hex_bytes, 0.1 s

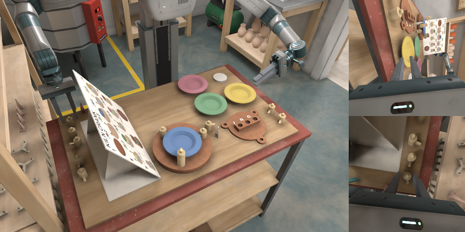R -451 769 768, 13 97 -23, -88 0 -48, 44. L 392 754 997, -80 41 -44, -36 -91 -19, 21. Base. Camera 1640, 0 70 71, 100 1 0

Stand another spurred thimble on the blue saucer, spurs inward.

800800800800800800A76800800800800800800D69800800800
